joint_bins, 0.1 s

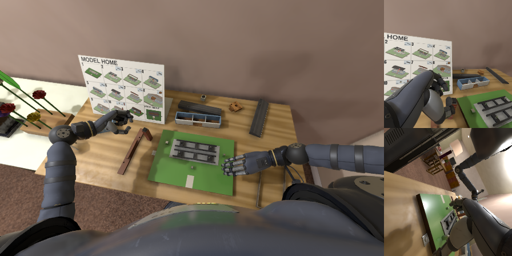R joints 37 83 -94 118 -23 30 22, 266 -215 871, 33 42 -84, -32 89 32, 96, tips 15 -18 120, 21 112 120, 4 113 122, -12 113 118, -28 110 98. L joints 0 25 8 104 81 -69 -6, 471 201 953, -8 -75 -66, -95 25 -18, 7, tips 17 -31 107, 18 -63 108, 6 -43 74, -10 -40 66, -21 -39 60. Torso joints 783. Base. Camera 117 -9 1478, 51 -6 -86, -12 -99 0

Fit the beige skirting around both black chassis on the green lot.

115 139 126 131 174 122 94 255 128 128 128 128 128 128 128 128 128 128 128 128 128 128 128 128 128 128 128 128 128 128 18 128 128 128 128 128 128 128 128 128 128 128 128 128 128 128 128 128 128 128
